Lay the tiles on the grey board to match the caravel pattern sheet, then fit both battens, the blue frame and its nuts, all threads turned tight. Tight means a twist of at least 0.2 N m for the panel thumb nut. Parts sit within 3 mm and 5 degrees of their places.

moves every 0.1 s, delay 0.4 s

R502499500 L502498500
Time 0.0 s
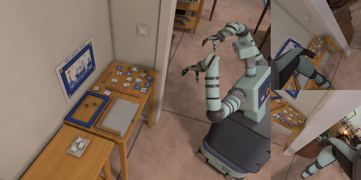C544 R633693560500600500429500571081t513490603i518589604m503590605e700676592 L583696479500600500571500429080t513510603i518411604m503410605e608709416

hold
R502500499498499500500
R502502498496498500500
R502505497493498499500e499506506
R502507496490497498500e500507508
R503509494487496498500e500510512
R505510491484495498500e500512515
R506510488480495497500e501515517
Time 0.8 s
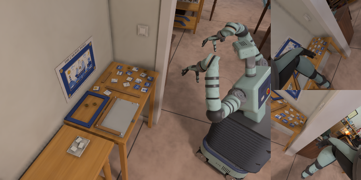C544 R633694559500600497428502569081t513490603i518589604m503590605e700677593 L584696479500600500571500429080t513510603i518411604m503410605e608709416

R508508485476495497500e500518518
R510506483472496496500e503521521
R513502481468497495500e504523522
R516495480464499494500e506525523
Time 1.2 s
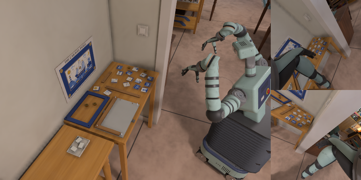C544 R634698556504598479424517563081t513490603i518589604m503590605e701681597 L583696479500600500571500429080t513510603i518411604m503410605e608709416

R518488481460500492500e508526523
R520480483456501489500e511527523
R521470488453503486500e512530523
R521461496451505483500e513533522
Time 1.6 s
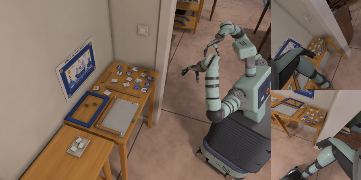C544 R638701547511581442423544546081t513490603i518589604m503590605e702688606 L583696479500600500571500429080t513510603i518411604m503410605e608709416

R520455505449506479500e516532521
R517451517447506474500e520532520
R512451530446505470500e520534518
R506453543446504466500e522534516
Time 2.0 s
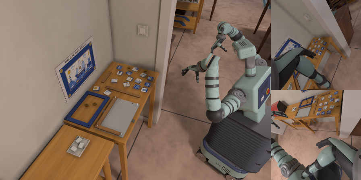C544 R646691538517528405433573509081t513490603i518589604m503590605e707699615 L584696479500600500571500429080t513510603i518411604m503410605e608709417

R501460554446503463500e525533514
R496472561446502461500e525532511
R491486566447500459500e527530509
R488502569447499457500
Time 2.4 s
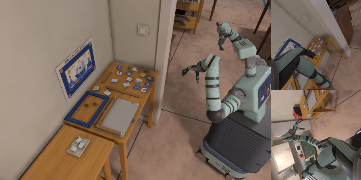C544 R652668545503449414460578452081t513490603i518589604m503590605e716712624 L584696479500600500571500429080t513510603i518411604m503410605e608709416

R487519570448499457500
R488535568449501457500
R492551563451503456500
R499565555454505456500e539519497
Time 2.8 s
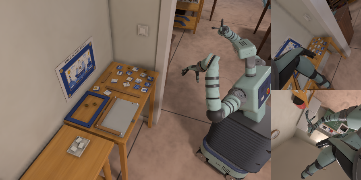C544 R649655573456414475492531405081t513490603i518589604m503590605e728724629 L584696479500600500571500429080t513510603i518411604m503410605e608709416

R509576545457507456500e538516494
R518581531462507456500e538512493
R526580518466507458500e535505491
R533575506470506459500e532502491
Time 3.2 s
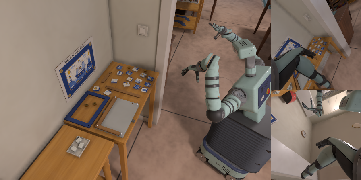C544 R642671604412463528488460409081t513490603i518589604m503590605e744734630 L584696479500600500571500429080t513510603i518411604m503410605e608709416

R538568496475505461500e528497490
R541560489479504463500e524495491
R543550486482504466500e520492491
R542542484485503469500e515493493
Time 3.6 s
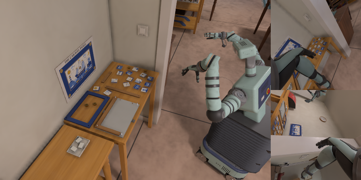C544 R647704618413533537451436441081t513490603i518589604m503590605e761739626 L584696479500600500571500429080t513510603i518411604m503410605e608709416

R539533483488501472500e513490494
R536526484490501476500e510489494
R531518486492501480500e508489495
R526513489494500484500e505490496
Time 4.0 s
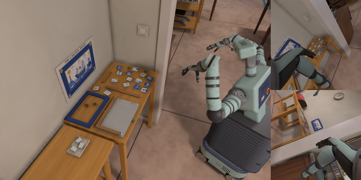C544 R667737614454587518414461468081t513490603i518589604m503590605e773738622 L584696479500600500571500429080t513510603i518411604m503410605e608709416

R519509492496499488500e503493498
R513505495498500492500e501495499
R507501497499500496500e500497500
Re499497500
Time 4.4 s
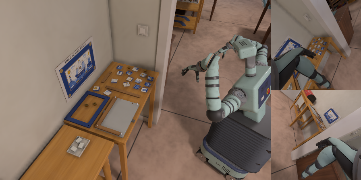C544 R683750607487599504404489474081t513490603i518589604m503590605e778735619 L584696479500600500571500429080t513510603i518411604m503410605e608709416

hold
hold
hold
R501499500
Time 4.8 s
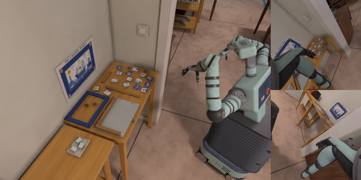C544 R689753604500600500403500474081t513490603i518589604m503590605e780733618 L584696479500600500571500429080t513510603i518411604m503410605e608709416

hold
R502498500
hold
R502498499
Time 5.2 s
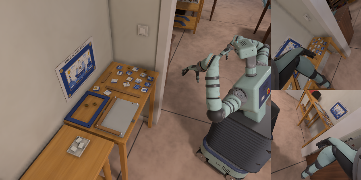C544 R689753604500600500403500474081t513490603i518589604m503590605e780733618 L584696479500600500571500429080t513510603i518411604m503410605e608709416

hold
hold
hold
R502495499 L502495499
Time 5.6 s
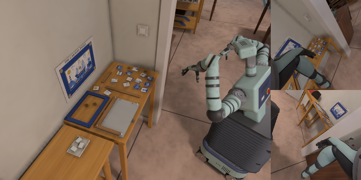C544 R689753605500600500403500474081t513490603i518589604m503590605e780733618 L584696479500600500571500429080t513510603i518411604m503410605e608709416

R502490499e503484497 L502490498e500493500
R502486499e505473495 L503485498500500501500e503486497
R503482498501500500500e505468494 L504481497501500501500e505480495
R503478498e504466494 L503478497e504477496
R502474500e504464494 L502474499e504473498
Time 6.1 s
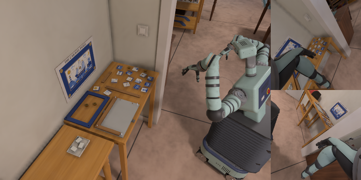C544 R689752604500600500403500474081t513490603i518589604m503590605e780732618 L584695479500600500571500429080t513510603i518411604m503410605e608708417

R501474500500500501500e503468495 L501473500e502473500
R501476500e501474497 L501476500e503474498
R502476500e500478498 L501476500e506472495
R502478499e499482499 L501477499e507473494
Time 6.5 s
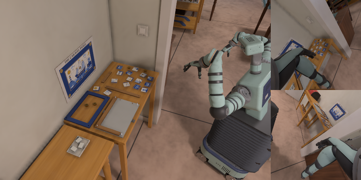C544 R690744604500600501403500474081t513490603i518589604m503590605e782719615 L585688478499600501571501429080t513510603i518411604m503410605e610701415

R501479499e498484499 L501478499e506474495
R501478500e498483499 L501478500e506474496
R501479500e498484499 L501479500e506475496
R501481500e498485499 L501481500e505478496
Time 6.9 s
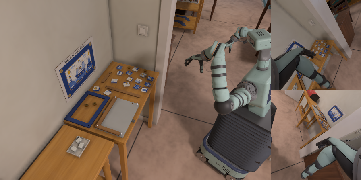C544 R690732604499600500403499474081t513490603i518589604m503590605e783706613 L585676478500600501571501429080t513510603i518411604m503410605e611688414

R501481499e498485499 L501480499e504478497
R501482499e499485498 L501481499e505478496
R501482500e498485498 L501482500e505477496
R501479500e498483498 L501480500e505476497
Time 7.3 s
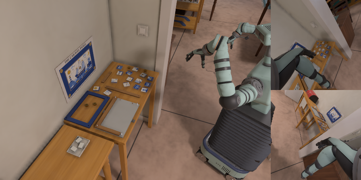C544 R690723604499600500403499474081t513490603i518589604m503590605e783698612 L585667478500600501571501429080t513510603i518411604m503410605e614677411

R501479499e498482498 L501479500e505476497
R501481500e498483498 L501480499e504476497
R500480500e498482498 L501479500e504476498
R500480499e498482498 L500480500e504476498
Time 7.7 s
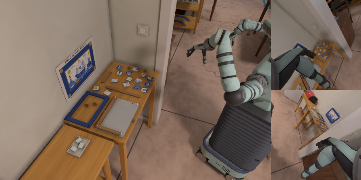C544 R690716604499600500403499474081t513490603i518589604m503590605e783691611 L585660478500600501571501429080t513510603i518411604m503410605e616667410

R501480499e498482498 L500480500e504476498
R501480500e498482498 L501479500e505476498
R501480500e498481498 L501480500e505476498
R501480500e498481498 L501480500e505475498
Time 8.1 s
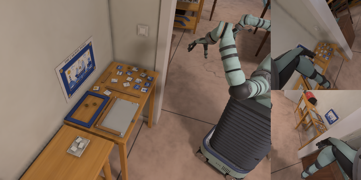C544 R690707604499600500403499474081t513490603i518589604m503590605e782682610 L585650478500600501571501429080t513510603i518411604m503410605e618656409

R501479500500500499500e498480498 L501478500e505474498
R501479500e498479498 L501478500500500500500e505473498
R500479499e499479498 L500479499e505473498
R500480499e500479498 L500480500e505474498
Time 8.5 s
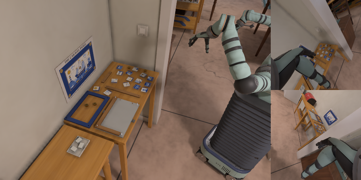C544 R690700604499600500403499474081t513490603i518589604m503590605e782674609 L584643479500600501571501429080t513510603i518411604m503410605e620646408

R501484500e500481498 L500484500e505476497
R501488500e500486498 L501488500500500500500e503482498
R501492500e500492499 L501492500e502489499
Re499497500
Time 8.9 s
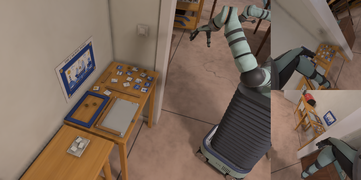C544 R689690604500600500403500474081t513490603i518589604m503590605e782665608 L584633479500600500571500429080t513510603i518411604m503410605e623634407

R500498500
hold
R501497499 L501497499
hold
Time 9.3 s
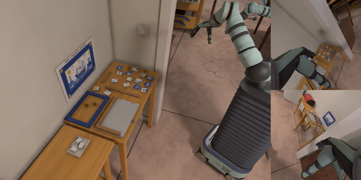C544 R690686604500600500403500474081t513490603i518589604m503590605e782658607 L584629479500600500571500429080t513510603i518411604m503410605e624626406

B500500501
B502503506
B505507514
B508511523
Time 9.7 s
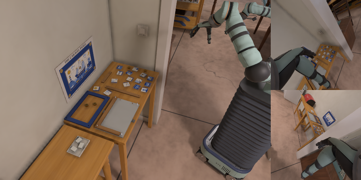C544 R689686605500600500403500474081t513490603i518589604m503590605e782658607 L583630479500600500571500429080t513510603i518411604m503410605e624626406

B510515533
B513519542
B515523550
R499498498500500500500 B517527557
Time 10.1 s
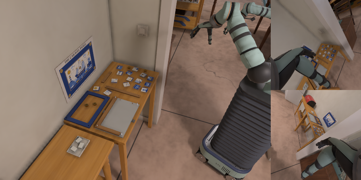C544 R684686603500600500404500471081t513490603i518589604m503590605e777659608 L583629475500600500573500431080t513510603i518411604m503410605e624626404

L501499497500500500500 B519530563
R501497497 B521532569
B522534574
B523536577
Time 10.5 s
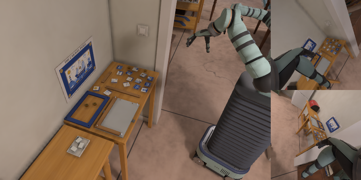C544 R657686595500600500409500458081t513490603i518589604m503590605e752658612 L574629454500600500581500442080t513510603i518411604m503410605e625626390

L501498498 B524538579
B524538579
B523538579
B523537579
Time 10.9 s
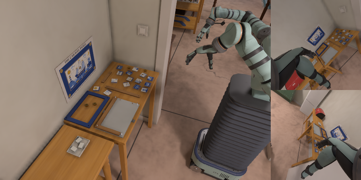C544 R624686577500600500418500442081t513490603i518589604m503590605e710658611 L568629422500600500591500458080t513510603i518411604m503410605e632626367

B523536576
B521534572
B520532568
B519529562
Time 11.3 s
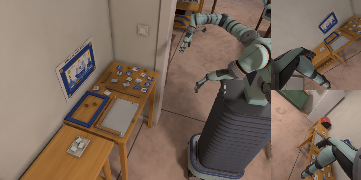C544 R582686539500600500437500422081t513490603i518589604m503590605e662658598 L570629376500600500599500484080t513510603i518411604m503410605e644626343

B517526555
B514522547
B512518539
B510514531
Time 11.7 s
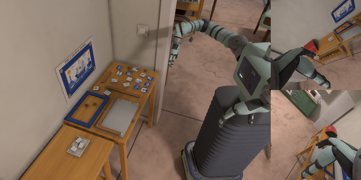C544 R559686507500600500453500412081t513490603i518589604m503590605e621658577 L579630344500600500600500504080t513510603i518411604m503410605e661626324

B507510522
B503505511
B503501503
B509498501
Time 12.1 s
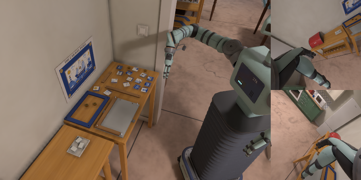C544 R546686477500600500468500405081t513490603i518589604m503590605e597658558 L591630320500600500598500520080t513510603i518411604m503410605e674626314

B518496502
B527494504
B537493505
B546492506
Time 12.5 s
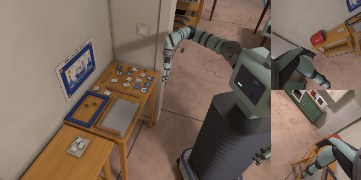C544 R544685472500600500471500404081t513490603i518589604m503590605e591658552 L594629316500600500597500523080t513510603i518411604m503410605e677626311

B552490507
B557489508
B562488509
B564488509
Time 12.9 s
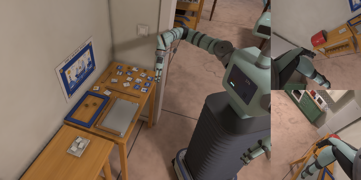C544 R530685470499600500472500404081t513490603i518589604m503590605e577659550 L582629315499600500597500524080t513510603i518411604m503410605e667626311

B565488509
B564488509
B562488509
B558489508
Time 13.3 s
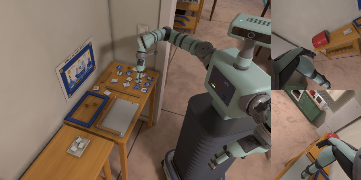C544 R502686465500600500475500403081t513490603i518589604m503590605e549658547 L558629311500600500596500526080t513510603i518411604m503410605e645626310

B552490507
B544492506
B536493505
B527495504
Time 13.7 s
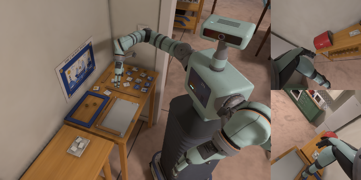C544 R472686459500600500477500403081t513490603i518589604m503590605e518658543 L533629307500600500596500529080t513510603i518411604m503410605e620626308

B518497503
B508498501
hold
hold
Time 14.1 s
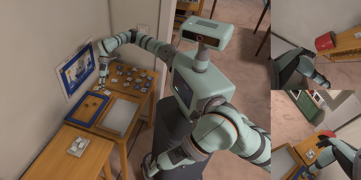C544 R453686455500600500479500402081t513490603i518589604m503590605e496658539 L516629304500600500595500531080t513510603i518411604m503410605e602626307

hold
hold
hold
hold
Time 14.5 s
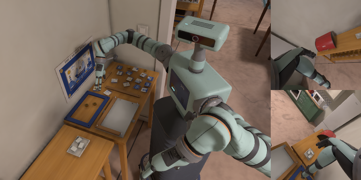C544 R451686455500600500479500402081t513490603i518589604m503590605e491658539 L514629303500600500595500531080t513510603i518411604m503410605e598626306

hold
hold
hold
R497509513500506500500t500502501i500498501m500498500
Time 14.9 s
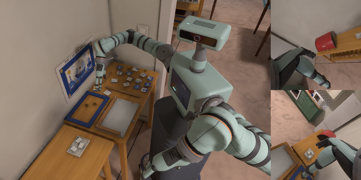C544 R450686454500600500479500402081t513490603i518589604m503590605e490658538 L514629303500600500595500531080t513510603i518411604m503410605e598626306

R491522526500513500500t500507501i500493501m500492500
R487530536500518500500t500511501i500489501m500488500
R485534541500520500500t500507500m500489500
R485536543500521501500t500505500m500495500
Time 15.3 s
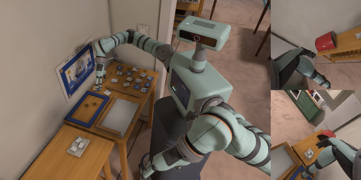C544 R451686455500600500478500402081t513490603i518589604m503590605e490658538 L515629303500600500595500531080t513510603i518411604m503410605e598626306

R485537543500522501500t500503500i500498500
R485536542500522500500t500515501i500491501m500495500
R485536542501522500500t500504500i500498500m500499500
R484536543501522500500t500512500i500493500m500495500
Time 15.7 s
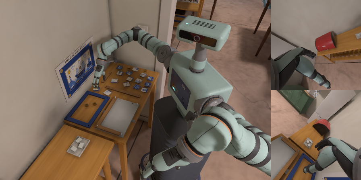C544 R444701471500600500452500412066t513500604i518578605m503577605e500658546 L514629304500600500595500531080t513510603i518411604m503410605e598626306

R484536543500522501500t500495499i500503499m500501500
R484536542500522501500
R485537542501522500500
R485537543501522500500
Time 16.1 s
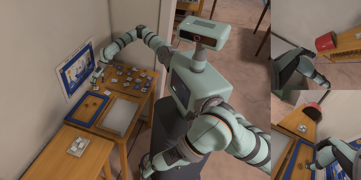C544 R438715487500600500429500430053t513508605i518573606m503575605e508657551 L514629304500600500595500531080t513510603i518411604m503410605e598626306

R484536543501522501500t500498500
R485536542501522501500
R485537541501522501500
R486536537500520501500
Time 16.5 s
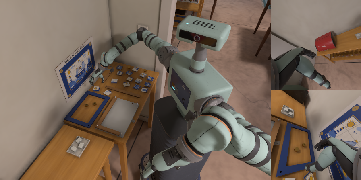C544 R430734508501600499408500460058t513504604i518575605m503575605e510662553 L514629304500600500595500531080t513510603i518411604m503410605e598626306

R488533531500517501500
R493526519501510500500
R497518507501504500500
R499508501
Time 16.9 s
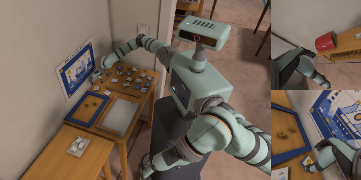C544 R424751527500600499400500492060t513503604i518576605m503575605e510674551 L514629304500600500595500531080t513510603i518411604m503410605e598626306

hold
hold
R501499499
hold
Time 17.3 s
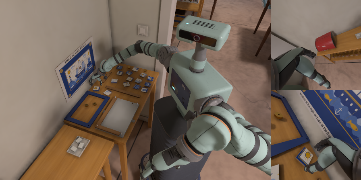C544 R421761534501600499400501504060t513503604i518576605m503575605e508683547 L514629304500600500595500531080t513510603i518411604m503410605e598626306

R501500500
R499505500
R498511499501500501500
R499514499
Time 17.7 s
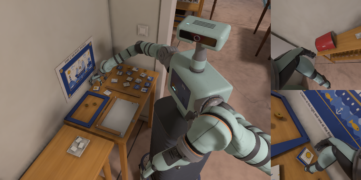C544 R421762534500600500400500504060t513503604i518576605m503575605e508684547 L514629304500600500595500531080t513510603i518411604m503410605e598626306

R501513500
R501509500
R501507500
R501505501500501500500
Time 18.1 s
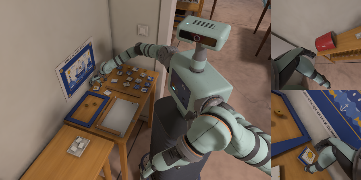C544 R420766534500600500400500504060t513503604i518576605m503575605e508687545 L514629304500600500595500531080t513510603i518411604m503410605e598626306

R501504500
R501504500
R501504500
hold
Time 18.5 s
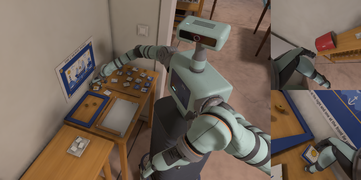C544 R420770534499600500400499505060t513503604i518576605m504575605e507690543 L514629304500600500595500531080t513510603i518411604m503410605e598626306

Rm500501501
hold
R501501500t501501501
R501499501m500502501
R501499501
